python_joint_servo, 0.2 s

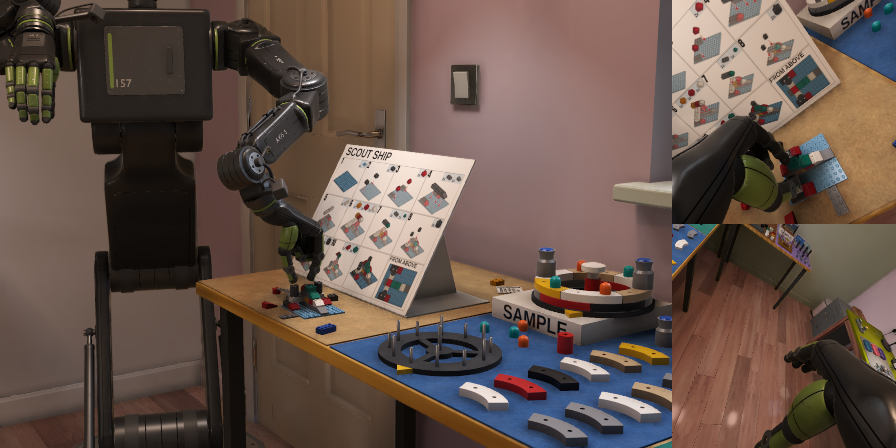R joints 76 44 -58 117 -125 98 -120, 492 -166 353, 0 0 -100, 100 0 0, 96, tips 15 -12 123, 21 106 124, 4 106 125, -13 107 122, -28 104 102. L joints 71 18 -98 54 63 -100 149, 537 254 65, 0 1 -100, 32 -95 0, 9, tips 15 -29 124, 15 -64 126, 6 -43 75, -10 -41 65, -22 -39 59. Torso joints 474. Base. Camera 1998 -5 416, -96 21 -17, 22 98 -1
right.servo_j([1.318, 0.762, -1.010, 2.042, -2.176, 1.715, -2.089])
right.gripper.move(0.096)
right.move_thumb(0.015, -0.012, 0.123)
right.move_index(0.021, 0.106, 0.124)
right.move_middle(0.004, 0.106, 0.125)
right.move_ring(-0.013, 0.107, 0.122)
right.move_little(-0.028, 0.104, 0.102)
left.servo_j([1.232, 0.323, -1.712, 0.940, 1.102, -1.739, 2.606])
left.gripper.move(0.009)
left.move_thumb(0.015, -0.029, 0.124)
left.move_index(0.015, -0.064, 0.126)
left.move_middle(0.006, -0.043, 0.075)
left.move_ring(-0.010, -0.041, 0.065)
left.move_little(-0.022, -0.039, 0.059)
torso.move(0.474)
base.move(0.000, 0.000, 0.000)

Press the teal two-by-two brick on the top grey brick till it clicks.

left.servo_j([1.227, 0.322, -1.711, 0.944, 1.101, -1.738, 2.613])
left.gripper.move(0.010)
left.move_thumb(0.015, -0.030, 0.124)
left.move_index(0.015, -0.065, 0.125)
left.move_middle(0.006, -0.043, 0.074)
left.move_ring(-0.010, -0.041, 0.066)
left.move_little(-0.021, -0.039, 0.059)
